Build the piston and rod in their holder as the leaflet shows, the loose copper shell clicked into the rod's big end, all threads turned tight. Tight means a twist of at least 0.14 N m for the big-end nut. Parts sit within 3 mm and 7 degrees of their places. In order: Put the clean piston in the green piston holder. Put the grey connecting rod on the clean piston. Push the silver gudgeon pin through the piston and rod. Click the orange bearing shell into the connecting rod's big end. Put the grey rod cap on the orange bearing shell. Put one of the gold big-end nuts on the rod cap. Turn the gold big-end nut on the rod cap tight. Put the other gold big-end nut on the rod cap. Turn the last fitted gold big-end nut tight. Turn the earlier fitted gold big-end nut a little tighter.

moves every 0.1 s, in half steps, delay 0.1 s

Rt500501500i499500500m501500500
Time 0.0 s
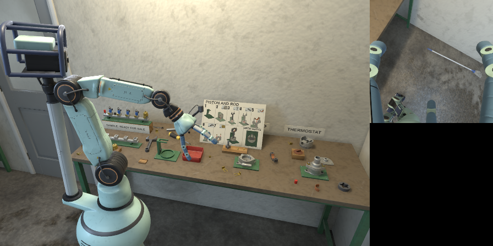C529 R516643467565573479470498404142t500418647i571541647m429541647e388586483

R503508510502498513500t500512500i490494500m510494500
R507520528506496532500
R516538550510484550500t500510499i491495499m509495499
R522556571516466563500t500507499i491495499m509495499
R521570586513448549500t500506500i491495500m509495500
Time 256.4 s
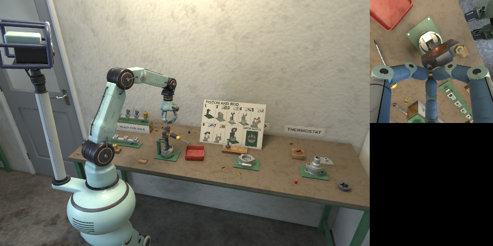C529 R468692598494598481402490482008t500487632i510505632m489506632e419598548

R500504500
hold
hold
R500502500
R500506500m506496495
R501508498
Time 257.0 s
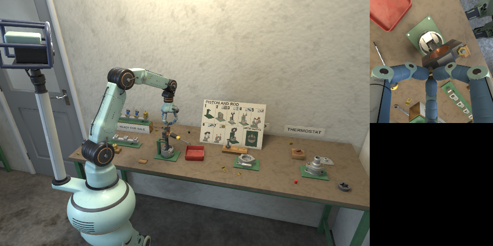C529 R468694598493598482402490484008t500487632i510505632m489506632e419598549

R501508498
R500500500
hold
hold
hold
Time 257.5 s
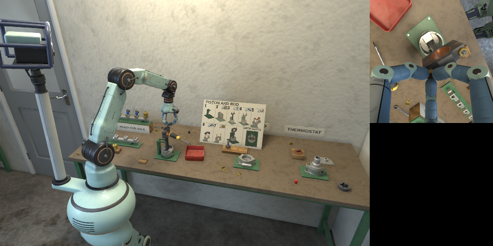C529 R468695598493598482402490484008t500487632i510505632m489506631e420599549

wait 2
Ri496497498m505497497
R500502500t500503498i497498499m504497498
R500506500
R500510500
R500498500t500504497i496497498m505497496
Ri495497496
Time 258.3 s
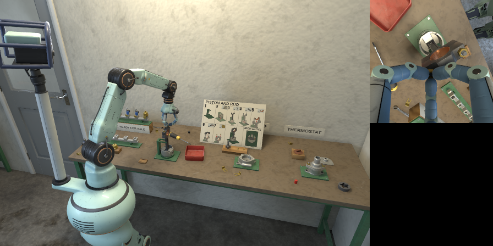C529 R468696598493598482402490484008t500488632i510505633m490505632e420599549

Rt500505497i493497495m505497496
Rt500502500
Ri496499498
Rm503499499
Rt500502500i496498498m504499499
Rt500500502i499500502m500501503
Rt500493502i508505502m493505503
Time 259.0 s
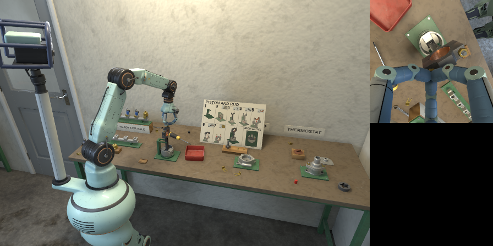C529 R468695598493598482402490484000t500492630i506503631m493504630e420599549

Rm493504502
Rt500494501
hold
R500502500
R500506500
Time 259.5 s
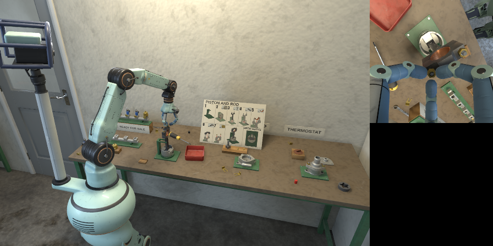C529 R468695598493598482402490484016t500484633i514508633m486508633e420599549

R500508500
R500506500
hold
hold
Rt500504500i497498500m503498500
Rt500506500i496497500m504498500
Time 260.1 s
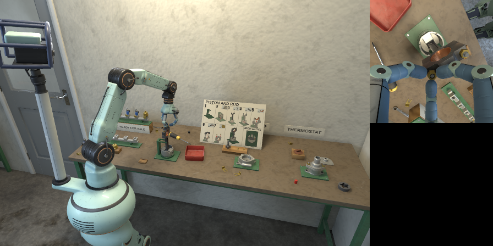C529 R468696598493598482402490484016t500484633i514508633m486508633e420599549

Ri495497500m504498500
Rt500505500i495497500m502499500
Rt500501499i498499499m502499499
Rt500503497i495497496m505497496
Ri495497495m506497496
hold
Rm506497496
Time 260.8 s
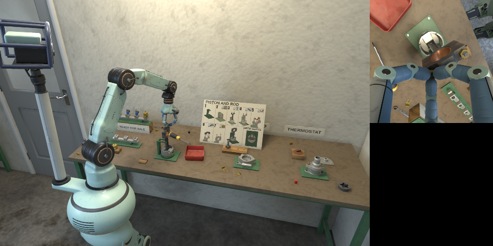C529 R468696598493598482402490484007t500490632i511506633m489506633e420599549

Rt500503498i494497496
Rt500504497i493496495m507496495
R502500501498502499500i492496494m508496494
R502500501496536494500
R500500500495578485500t500505496i491495493m509495493
R500500500494600481500
R500500500492608480500
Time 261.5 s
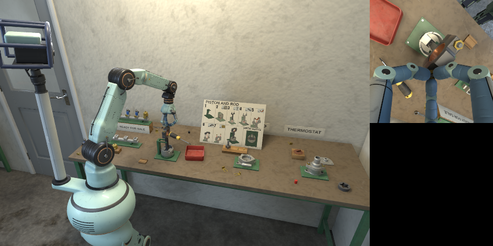C529 R468696598493598482403497523007t500489632i511506633m489506632e420599549

R502500501491608482500
R502500501492608480500
R500500500492606480500
R499500502492608480500
R500500500492608480500
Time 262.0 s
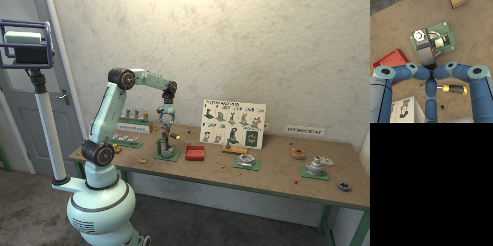C529 R468696598493598482469515594007t500489633i511505632m489506632e420599549

R502500501492606480500
R502500501491606482500
R500500500491608482500
R500500500492608480500t500507495i491497494m509496494
R500500500492606480500
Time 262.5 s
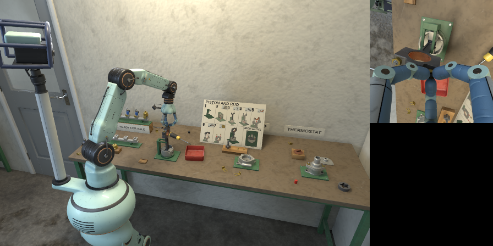C529 R468696598493598482566518573007t500489633i511505632m489505632e420599549

R500500500492606480500
R500500500492608480500
R500500500492606480500
R500500500492608480500
R500500500490608480500
